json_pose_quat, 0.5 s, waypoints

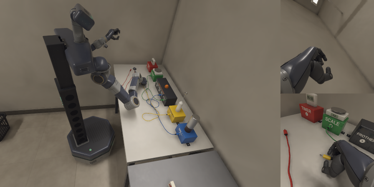R 560 -42 -3, 5 42 -91, 99 -12 0, 12, tips 17 28 106, 17 67 108, 6 44 74, -10 40 66, -22 39 59. L 475 289 384, 99 0 -17, -17 0 -99, 12, tips 17 -28 107, 17 -67 108, 6 -43 74, -10 -40 66, -22 -39 59. Base. Camera -170 -921 872, 49 57 -66, 82 -55 14
{"right": {"position": [0.560, -0.042, -0.003], "rotation": [0.143, -0.730, -0.648, -0.163], "gripper": 0.012, "thumb": [0.017, 0.028, 0.106], "index": [0.017, 0.067, 0.108], "middle": [0.006, 0.044, 0.074], "ring": [-0.010, 0.040, 0.066], "little": [-0.022, 0.039, 0.059]}, "left": {"position": [0.475, 0.289, 0.384], "rotation": [0.456, -0.541, 0.542, -0.454], "gripper": 0.012, "thumb": [0.017, -0.028, 0.107], "index": [0.017, -0.067, 0.108], "middle": [0.006, -0.043, 0.074], "ring": [-0.010, -0.040, 0.066], "little": [-0.022, -0.039, 0.059]}, "base": [0.000, 0.000, 0.000]}

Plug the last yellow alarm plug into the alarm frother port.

{"right": {"position": [0.560, -0.042, -0.004], "rotation": [0.143, -0.731, -0.647, -0.164], "gripper": 0.005, "thumb": [0.017, 0.033, 0.106], "index": [0.018, 0.061, 0.108], "ring": [-0.010, 0.040, 0.065], "little": [-0.021, 0.039, 0.059]}, "left": {"position": [0.476, 0.289, 0.384], "thumb": [0.016, -0.028, 0.106], "index": [0.017, -0.066, 0.108], "little": [-0.021, -0.039, 0.059]}}
